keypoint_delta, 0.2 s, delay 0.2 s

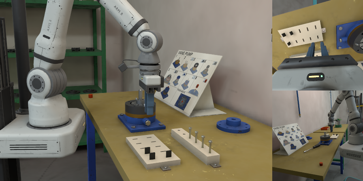R 44 255 913, 0 100 0, -18 0 98, 20. Base. Camera 368, 0 20 98, 100 0 0

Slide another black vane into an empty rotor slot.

R496520407502499499496499497 B500500500
